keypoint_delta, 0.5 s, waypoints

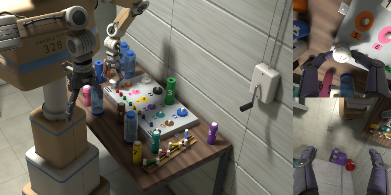R -165 865 1066, 0 100 0, 61 0 79, 126, tips 0 -74 146, 0 74 147. L -129 1329 1855, 0 100 1, 89 0 -46, 34, tips 0 26 144, 0 -25 143. Base. Camera 1410, 2 61 79, 100 -4 0

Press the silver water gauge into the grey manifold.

R502498504500500500500500500 L500496501488500504512500492t500460479i500553466 B500500500
